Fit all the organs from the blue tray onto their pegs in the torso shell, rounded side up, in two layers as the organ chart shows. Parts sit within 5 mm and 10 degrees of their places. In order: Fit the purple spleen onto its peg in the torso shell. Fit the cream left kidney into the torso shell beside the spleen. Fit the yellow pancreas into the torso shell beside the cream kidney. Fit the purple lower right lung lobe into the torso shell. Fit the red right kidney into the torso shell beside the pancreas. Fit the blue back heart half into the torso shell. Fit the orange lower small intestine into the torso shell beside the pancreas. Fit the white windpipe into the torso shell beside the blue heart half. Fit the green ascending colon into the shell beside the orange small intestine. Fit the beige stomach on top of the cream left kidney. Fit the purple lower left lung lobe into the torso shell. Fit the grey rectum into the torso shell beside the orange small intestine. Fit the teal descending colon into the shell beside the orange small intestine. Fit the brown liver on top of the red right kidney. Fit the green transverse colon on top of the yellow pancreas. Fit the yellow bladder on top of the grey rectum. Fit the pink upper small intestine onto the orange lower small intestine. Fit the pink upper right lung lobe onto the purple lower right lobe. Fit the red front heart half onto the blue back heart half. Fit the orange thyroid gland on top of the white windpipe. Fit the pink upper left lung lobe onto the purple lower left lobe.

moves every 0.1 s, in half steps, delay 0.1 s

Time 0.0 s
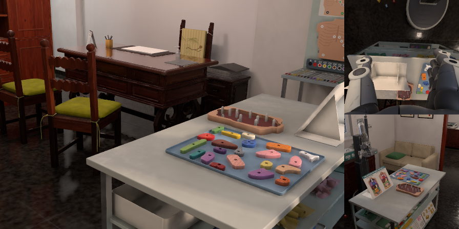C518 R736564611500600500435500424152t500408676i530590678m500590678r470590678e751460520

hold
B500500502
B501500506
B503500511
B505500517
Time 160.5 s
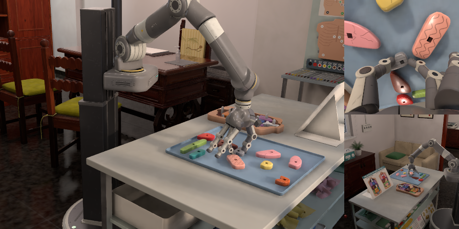C518 R570650606500600500412500453031t500472675i530619662m500526678r470617664e511516652

R500458514500490500500i500492506r500495504
R500446530500480500500i500492505r500496503
R500442563500456500500i500492505
R501450595500434500500i500493504
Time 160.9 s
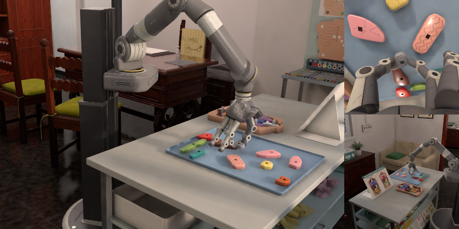C518 R570642609501600500416500446031t500472676i530609669m500526678r470610669e508510655

R501470613500422502500i500493504
R502490619500418502500e482468531
R502500619500418502500i500495502e485474524
R500500617502418500500
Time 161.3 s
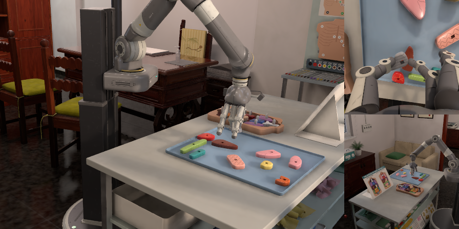C518 R570635632500600499458500409031t500472676i530601674m500526678r470608670e503500663

R500500621502416500500i500497501
R500500621500416502500i500497501
R500500619500418502500
R500498619502418502500
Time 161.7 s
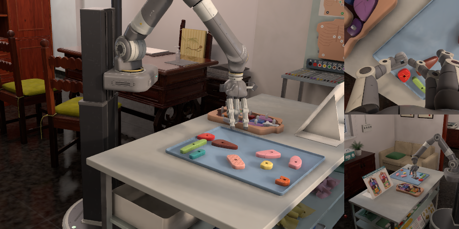C518 R570635658500600499521499402031t500472676i530596675m500526678r470608670e502495670

R500500619502418500500e504496518
R502500619502418500500e508500517
R500500617500418502500e515502520
R500500619500418502500
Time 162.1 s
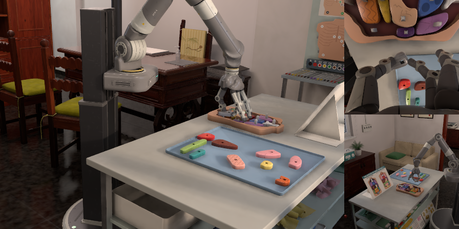C518 R570635685500600500575500434031t500472676i530595676m500526678r470608670e503493675

R500502619502418500500
R500502617502420500500
R499504611502424500500
R501506601500430500500
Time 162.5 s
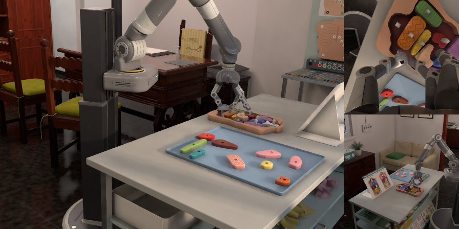C518 R570635711500600500600500492031t500472676i530595676m500526678r470608670e508495681

R500504577500446500500e530518514
R499502553502464500500
R499502526502480500500
hold
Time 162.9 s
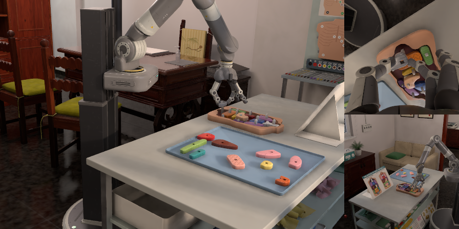C518 R570636729500600500594500534031t500472676i530595676m500526678r470608670e514498685

hold
hold
hold
hold
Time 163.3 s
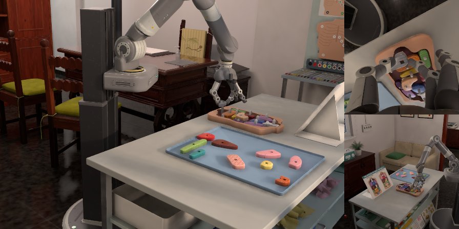C518 R570636730500600500593500537031t500472676i530595676m500526678r470608670e515498685

R500504502
R498508502498498500500
R498510500
R500510500
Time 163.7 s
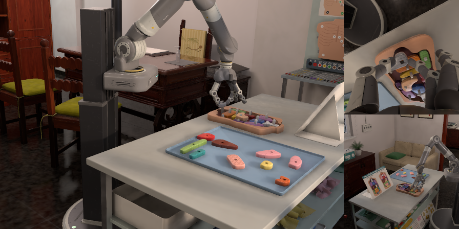C518 R570637730500600499593500538031t500472676i530595676m500526678r470608670e515499685

R500512500
R500512502
R500512500
R500512500
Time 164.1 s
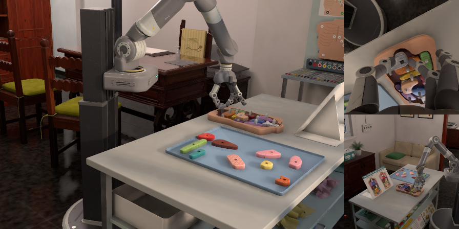C518 R570640730500600499593500538031t500472676i530595676m500526678r470608670e517500686

R500516500
R500518500
R500516500
R498510500
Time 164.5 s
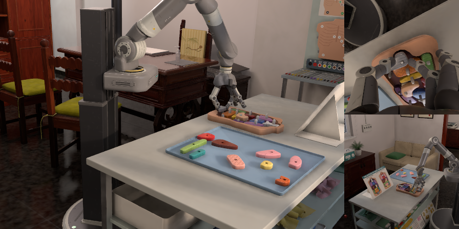C518 R570644730500600499593501538031t500472676i530595676m500526678r470608670e519502686

hold
R500502500
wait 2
Rt500507498m500489497
Rt500499500m500499500
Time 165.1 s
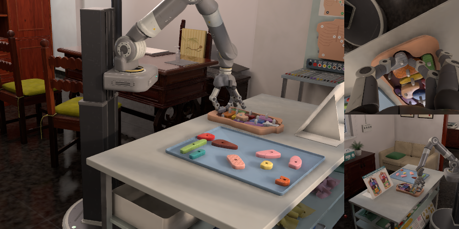C518 R570645730500600499593501538031t500472676i530595676m500526678r470608670e520502687

Rt500498500m500501500
Rt500497500m500502500
Rt500497500m500503500
hold
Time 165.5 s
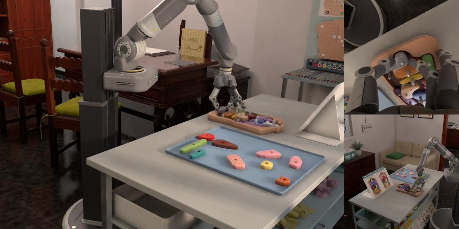C518 R570645730500600499593501538035t500470675i530595676m500529678r470608670e520502687

R498490498t500497500
R497474496
R496456484500504500500i500511494r500506496
R490452467500508500500i500520489r500507495
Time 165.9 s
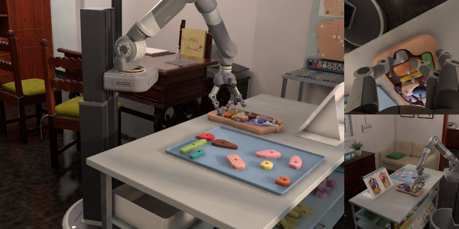C518 R569641729500600499593500537040t500468675i530595676m500531678r470608670e518501686

R479466434500516500500i500520488
R471486403500524500500i500517488r500506496e446476459
R467496387502528502500i500511492r500505495
R465500388502528502500i500507494r500505496
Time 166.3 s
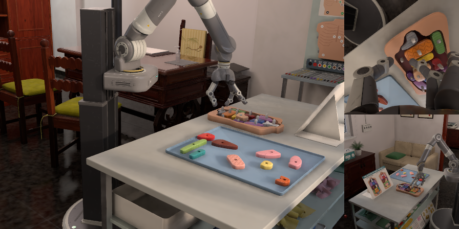C518 R564635713500600499597500524040t500467675i530619662m500531678r470615665e507494681

R463500388500528500500i500503497r500505495
R465500388498528500500i500502498
R465500388498528502500r500505496
R465502390500528502500e459496465
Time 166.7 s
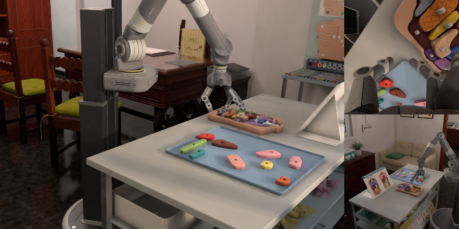C518 R557635688500600500600500502040t500467675i530624657m500531678r470616664e496490673

R465500390500528500500e459498463
R465500388498528500500r500505496
R467500387498528500500r500504496
R467500389500528500500r500503497
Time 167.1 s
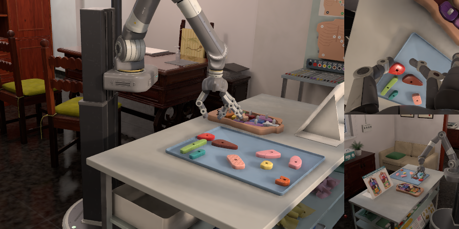C518 R549635663500600500598500481040t500467675i530625657m500531678r470623659e487489665

R465500388500528500500
R465500388498528500500
R465500390498526500500e471514464
R465502390500528500500
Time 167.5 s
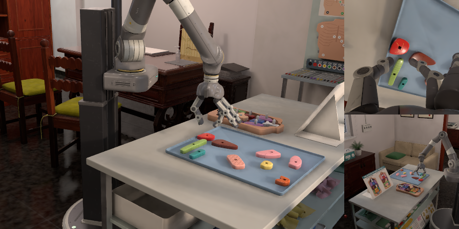C518 R542635639500600500592500460040t500467675i530625657m500531678r470625657e480491659

R465510388500528500500
R465522392498526500500
R469528401498524500500
R472530411498522500500
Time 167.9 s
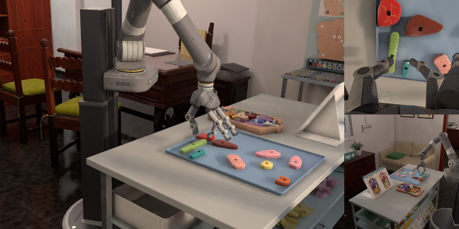C518 R534638615500600501582500442040t500467675i530625657m500531678r470625657e475496649

R479526432498518500500
R486518453498512500500
R493508477
hold
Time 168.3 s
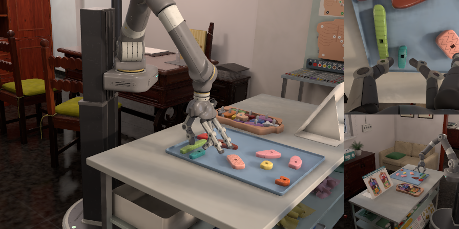C518 R530643601500600501574501433040t500467675i530625657m500531678r470625657e475502642

hold
hold
hold
R502504500500502500500t500502501m500498500
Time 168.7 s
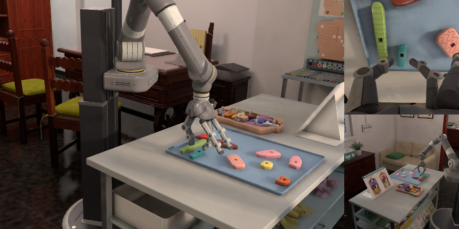C518 R530643601500600500574500433040t500467675i530625657m500531678r470625657e475502642

R502510500t500505499i500498502m500491497r500498502
R504512501500502500500t500502501i500500501m500498500r500500501
R504512501500502500500t500506498i500498502m500490497r500497502e501508492
R502516500t500499500i500500499m500503501r500500499
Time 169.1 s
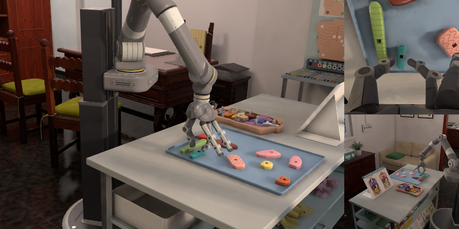C518 R530645601500600500573500432033t500470676i530625657m500526677r470625657e476503641

R500524500r500502498
R500524500i500504496r500503497
R500516502t500499501i500503497
R500506502i500503497r500503497
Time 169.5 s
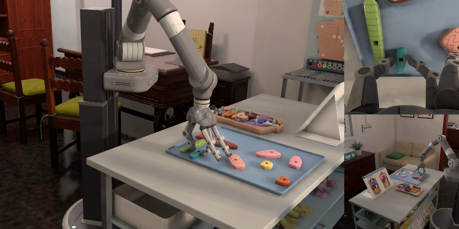C518 R531650601500600500573500432035t500470675i530620661m500528678r470620661e477506639

Rr500503497
R500500500i500503497r500503497
Ri500506495r500506495
Rt500504500m500496500r500507494
R500502500t500505500
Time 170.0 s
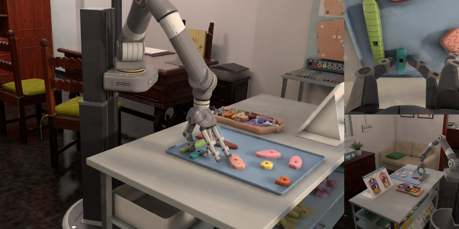C518 R530650601500600500573500432035t500470676i530620661m500528678r470620661e477507638

Rt500505500m500496500
R500500500t500505500m500496500
Rt500505500m500496500
Rt500501500m500495500
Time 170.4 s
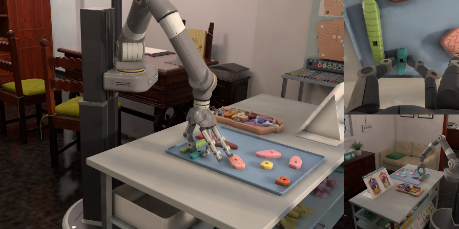C518 R531650601500600500573500432025t500475676i530624657m500524678r470624657e477507638

Rt500504498i500499500m500493498r500499501
R500498500t500509497i500496504m500486495r500496504
R500494500t500514495i500493506m500480492r500491507
R500484502i500492506m500481492r500491507
R501474504t500514495i500492506m500480492r500492506
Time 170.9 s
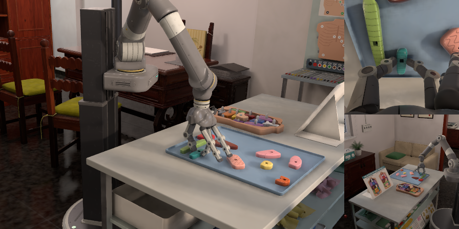C518 R531650601500600500573500432022t500476676i530621660m500522678r470620661e477506638

R506456513500494500500i500492506r500492505
R512444531500486500500i500492505r500492505
R523442564500474500500i500492505r500492505
R533454594500462500500i500492505r500492505e498460545
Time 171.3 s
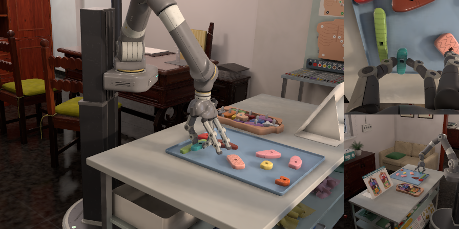C518 R532641604500600500577500436021t500477676i530610668m500522678r470609669e475501644

R539474608500454502500i500492505r500492505e507472539
R541492613500452502500i500493504r500492504e518482532
R544498615502452500500
R542500615502452500500
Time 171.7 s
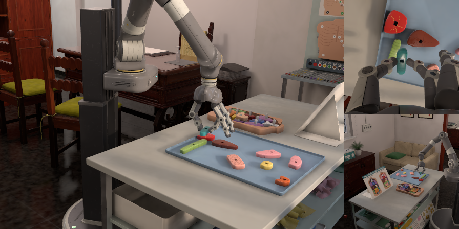C518 R540635627500600499593500464021t500477676i530601674m500522678r470600674e477494653

R542500615500452500500i500498501r500497501
R544500615500452500500
R542500615502450502500
R540500616502450502500e536506515
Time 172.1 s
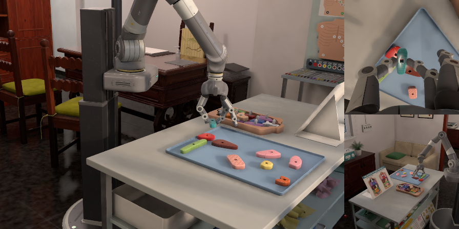C518 R549635652500600499600500500021t500477676i530598675m500522678r470595676e484491660

R542500615500452500500e539508517
R544500615500452500500
R544502617502452500500
R542504615502452500500
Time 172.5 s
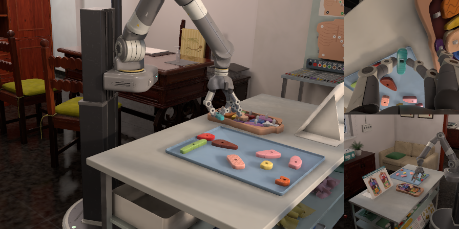C518 R558635678499600499593501538021t500477676i530598675m500522678r470595676e493493664

R538504606502454498500
R535504596502460498500
R526504577502470500500e542520515
R519504552500478500500e529516508
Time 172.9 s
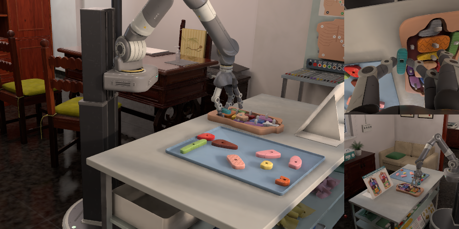C518 R566636702500600500574500567021t500477676i530598675m500522678r470595676e504497670

R509502525500488500500
R503500508
hold
hold
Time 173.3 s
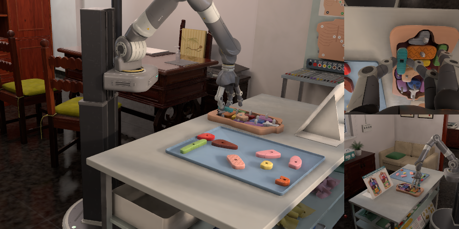C518 R569636709499600499567501574021t500477676i530598675m500522678r470595676e509499671

R496508501502500498500
R494514503502498498500
R496514501
R498512500500498500500
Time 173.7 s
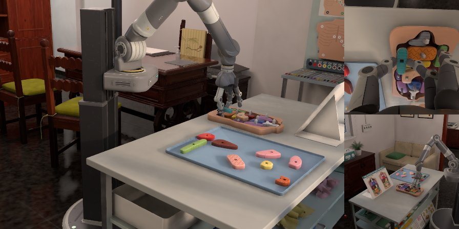C518 R568638709500600500566500575021t500477676i530598675m500522678r470595676e509499671

R500512500
R500516500
R500516500
R500514500
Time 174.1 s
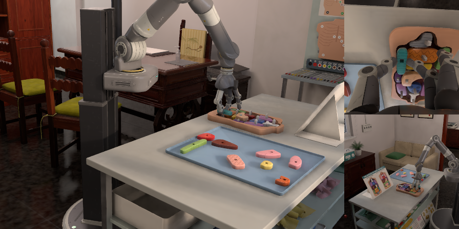C518 R568641709500600500566500575021t500477676i530598675m500522678r470595676e511501671

R500512500
R500510500
R500508500
hold
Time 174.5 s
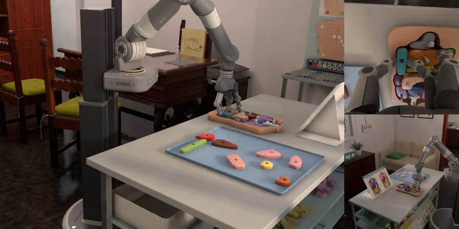C518 R568644709500600500566500575021t500477676i530598675m500522678r470595676e513502671

R500502500
hold
hold
Rt500507498m500490497
R500504500t500499500m500499500
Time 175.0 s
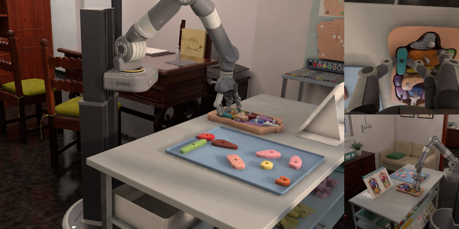C518 R568644709500600500566500575021t500477675i530598675m500522678r470595676e513503671

Rt500498500m500501500
R500502500t500497500m500502500
Rt500497500m500502500
hold
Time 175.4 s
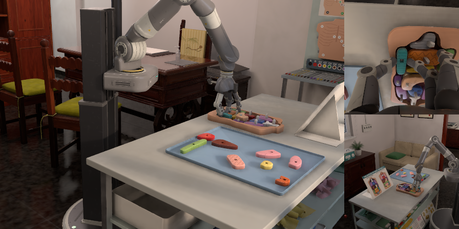C518 R568645709500600500566500575026t500475675i530598675m500524678r470595676e513503671

R498492498
R498478498t500498501m500502500
R499462492i500510494r500511494
R497454480i500516490r500517491
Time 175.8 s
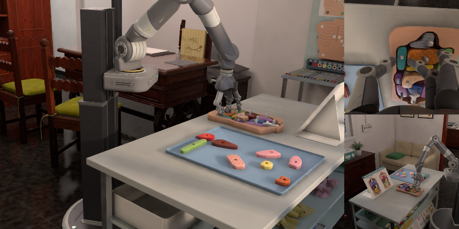C518 R568641709500600500566500575029t500473676i530598675m500525678r470595676e511501671

R493464448500498500500t500499500i500516490r500517490
R489480419500496502500i500516489r500515490e459492463
R487492405500496502500i500512491r500513491e462500455
R487500405500496500500i500508493r500510493e464502458
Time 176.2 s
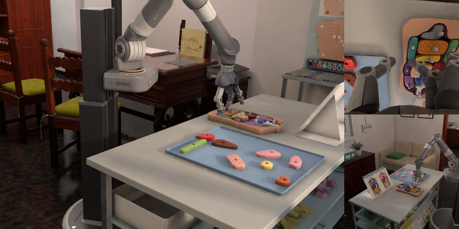C518 R567635696500600500564500577031t500472676i530619662m500526678r470616664e503497667

R488502409r500506495
R489500417498498500500i500502498
R491500437498498500500i500505496r500502498
R496500456500498500500r500504496
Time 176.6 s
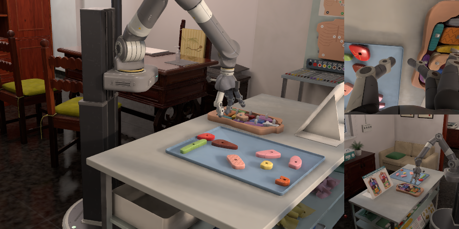C518 R564635677501600500562500578031t500472676i530621660m500526678r470622660e495497659

R499500478i500503497r500504496
hold
Rr500504496
hold
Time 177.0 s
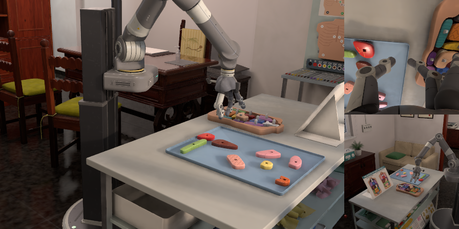C518 R564635673501600501562499579031t500472676i530625657m500526678r470622660e493498656

R499498496t500496500m500504500
R497498474498498500500t500487500m500513500
R493496446t500486500m500513500
R489496417500496502500
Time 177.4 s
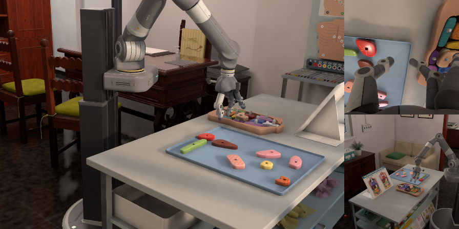C518 R563634669500600499561500579045t500465676i530625657m500534678r470622660e493498656

R486498399m500504500e468516458
R485506391500496500500t500498500e470522456
R486516393498496500500m500501500e478526459
R489530403498496500500
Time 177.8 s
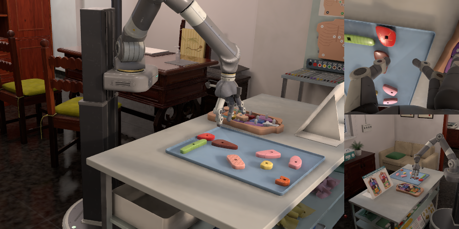C518 R561635647500600500558500581058t500458676i530625657m500540678r470622660e486501648

R491538414498496500500
R491532435
R494522456
R497512478
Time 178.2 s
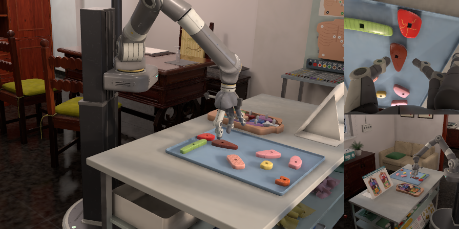C518 R559642630499600500557501582059t500458676i530625657m500540678r470622660e484508640

R499504494
hold
R500498502500498500500
hold
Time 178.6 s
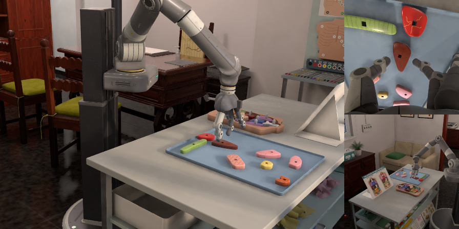C518 R558643628499600499557501582059t500458676i530625657m500540678r470622660e485509639

hold
R502510502
R502522502500502498500
R502528500
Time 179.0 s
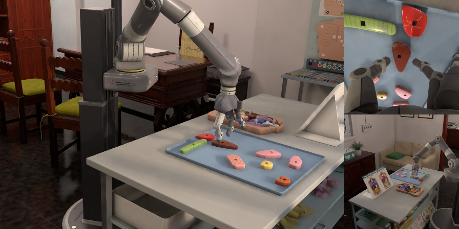C518 R559644629500600499556501583059t500458676i530625657m500540678r470622660e485510639

R500528500
R500524500
R500516500
hold
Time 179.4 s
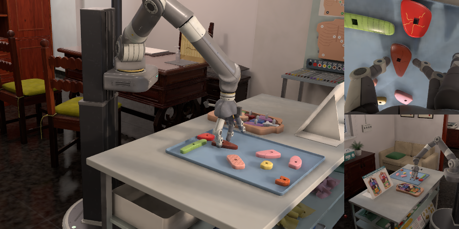C518 R559650628500600499557500582059t500458676i530625657m500540678r470622660e487513637

R500502500
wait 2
Rt500504500m500496500r500503497
R500502500t500505500m500495500
R500500500t500505500m500495500
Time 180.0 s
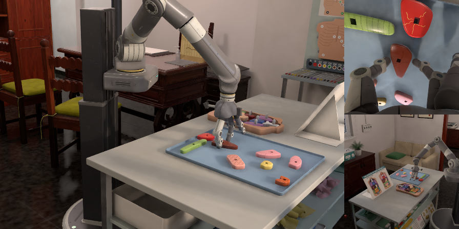C518 R559651628500600499557500582056t500459676i530625657m500538678r470621660e488513637

Rt500505500m500495500
Rt500501500m500495500
Rm500499500
Rt500505499i500498502m500493498r500503498
R498494500t500511497i500493506m500485496r500499501
